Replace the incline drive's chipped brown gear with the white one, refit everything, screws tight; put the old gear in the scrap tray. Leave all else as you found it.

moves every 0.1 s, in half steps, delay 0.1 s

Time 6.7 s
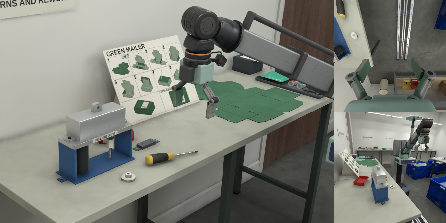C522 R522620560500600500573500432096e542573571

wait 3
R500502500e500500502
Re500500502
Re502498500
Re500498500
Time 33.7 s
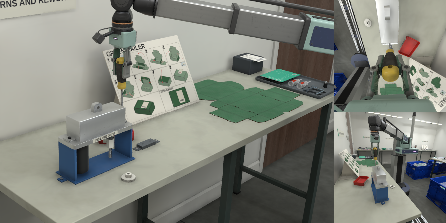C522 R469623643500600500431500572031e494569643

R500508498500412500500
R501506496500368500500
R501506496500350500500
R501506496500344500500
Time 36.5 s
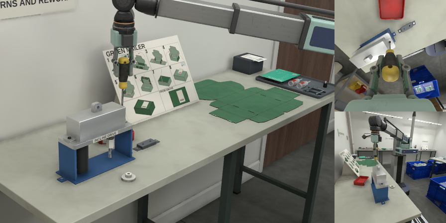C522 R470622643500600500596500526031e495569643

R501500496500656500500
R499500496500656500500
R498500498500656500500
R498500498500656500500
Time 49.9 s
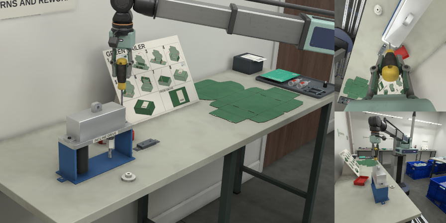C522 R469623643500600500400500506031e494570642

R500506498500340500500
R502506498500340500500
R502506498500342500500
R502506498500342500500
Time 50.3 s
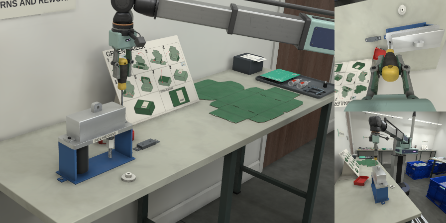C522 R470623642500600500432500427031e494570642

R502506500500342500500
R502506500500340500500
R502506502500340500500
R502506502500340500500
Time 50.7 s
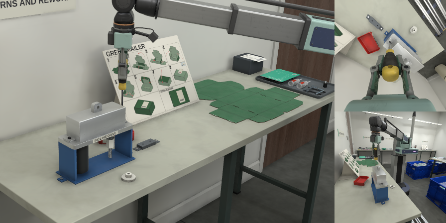C522 R470623643500600500511500401031e495570642

R502506502500342500500
R500506502500342500500
R500506502500342500500
R500506502500340498500
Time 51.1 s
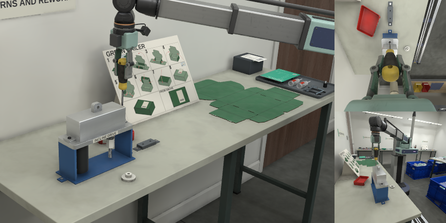C522 R470623643500600500583500444031e495570643

R500506502500340500500
R498506502500340500500
R498506502500342500500
R498500502500368500500
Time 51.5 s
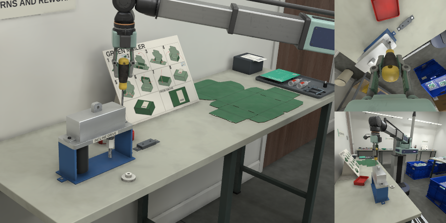C522 R470623643500600500596500528031e495570643

R498494502500412500500
R500490500500482500500
R500490500500556500500
R502492498500612500500
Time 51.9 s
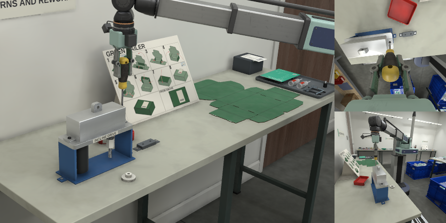C522 R470622644500600500577500564031e495569643

R502498498500642500500
R503498496500652500500
R501498496500654500500
R501498496500656500500
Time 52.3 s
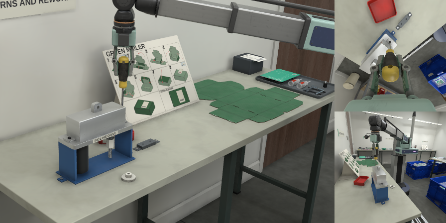C522 R470622643500600500600500495031e495568643

R498500498500656500500
R498500498500656500500
R498500498500656500500
R498500498500656500500
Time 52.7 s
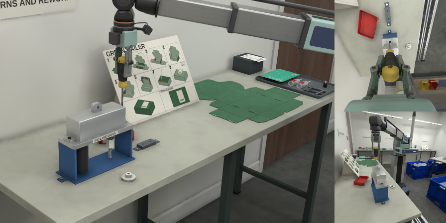C522 R470622643500600500561500421031e495568642

R498500498500656500500
R496500499500658500500
R496500499500658500500
R496500501500658500500
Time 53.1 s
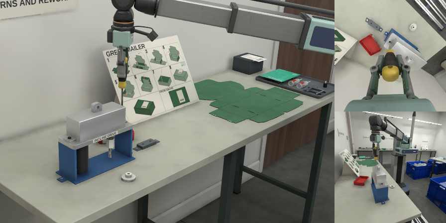C522 R470622642500600500478500402031e495568642

R498500502500656500500
R498500502500656500500
R498500502500656500500
R500498502500656502500
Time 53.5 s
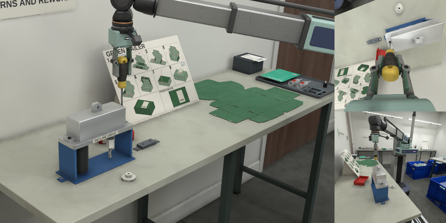C522 R469622643500600500411500454031e494568642

R499498504500656502500
R499498504500656500500
R499500504500658500500
R500504502500632500500
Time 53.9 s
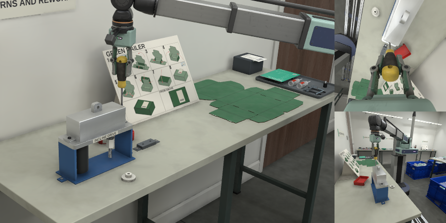C522 R469622643500600500407500537031e494568643

R502512502500586500500
R502514500
hold
hold
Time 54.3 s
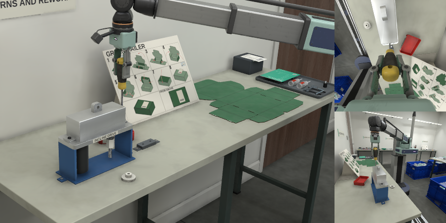C522 R469623643500600500435500576031e494569643

hold
hold
R498506500500452500500
R498506498500406500500
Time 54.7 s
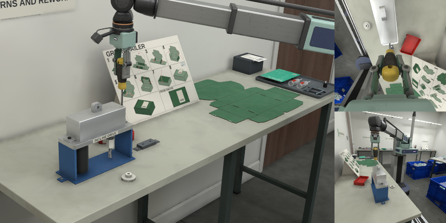C522 R469623643500600500435500576031e494569643

R498506498500366500500
R499506496500352500500
R501506496500348500500
R501506496500346500500
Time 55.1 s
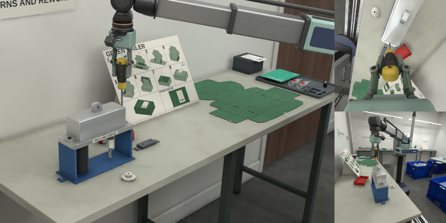C522 R469623643500600500402500518031e494569643

R500506498500346500500
R500506498500344500500
R502506498500346500500
R502506498500346500500
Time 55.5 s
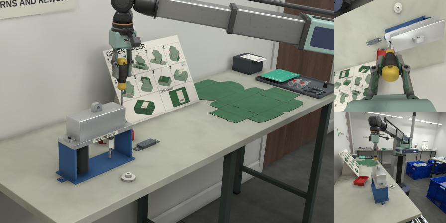C522 R470623643500600500421500439031e494569642

R502506498500346500500
R502506500500344500500
R502506500500344500500
R502506500500344500500
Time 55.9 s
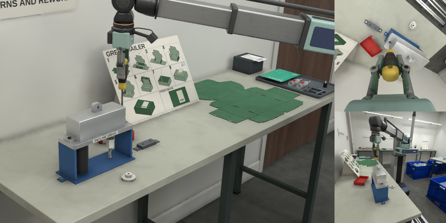C522 R470623643500600500493500400031e495569642

R502506500500346500500
R502506502500346500500
R500506502500346500500
R500506502500346500500
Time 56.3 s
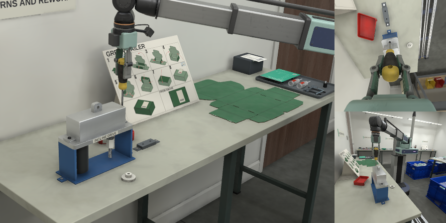C522 R470623643500600500570500429031e495569642

R500506502500346500500
R499506504500346500500
R497506504500344500500
R498506502500352500500
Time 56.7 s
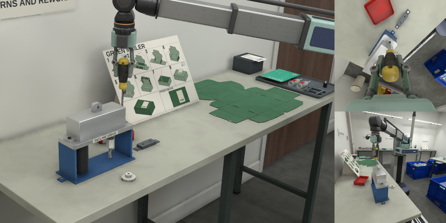C522 R470623643500600500600500505031e495569643

R498506502500392500500
R498506500500438500500
hold
hold
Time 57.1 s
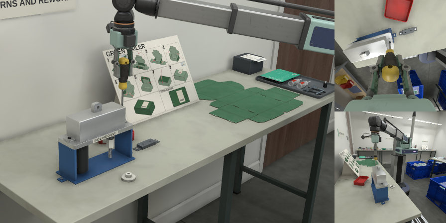C522 R470623644500600500582500557031e495569643

R500506500
hold
R500498500
R500486500
R500472500500512500500
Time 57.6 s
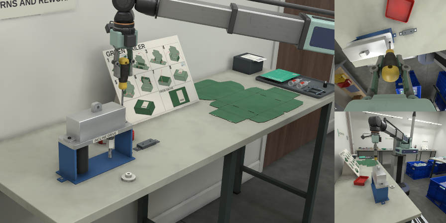C522 R470623644500600500581500559031e495569643

R500460500500536500500
R500454500500570500500
R498448498500600500500
R495442495500620498500
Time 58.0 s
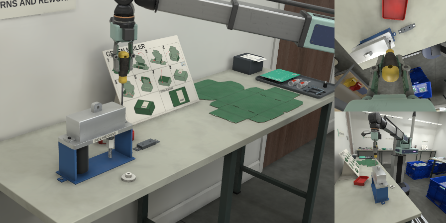C522 R470617644500600500592500539031e495565643

R490438490500632498500
R483436482500636500500
R475438474500638500500
R467444463500636500500
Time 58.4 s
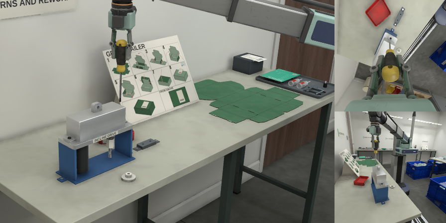C522 R468607642500600500595500468031e493556642

R456450454500636500500
R450460445500636500500
R445468442500638500500
R443476439500638500500
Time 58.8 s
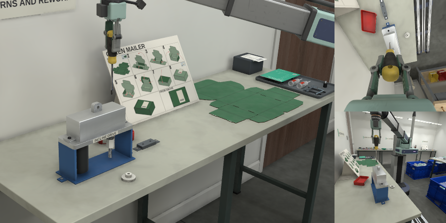C522 R462599634500600500547500412031e487549636

R441482437500638500500
R440488435500638500500
R439494437500638500500
R439498437500638502500
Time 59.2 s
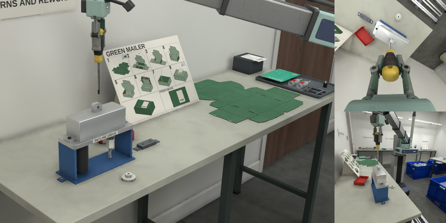C522 R452596624500600500473501404031e477545627

R439504437500638502500
R441510437500638502500
R445520440498638500500
R450530445498638500500
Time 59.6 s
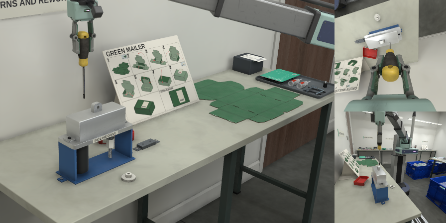C522 R442597614500600500414500450031e468545618

R456540454500638500500
R466546465500636500500
R475548472500636500500
R483548482500638500500
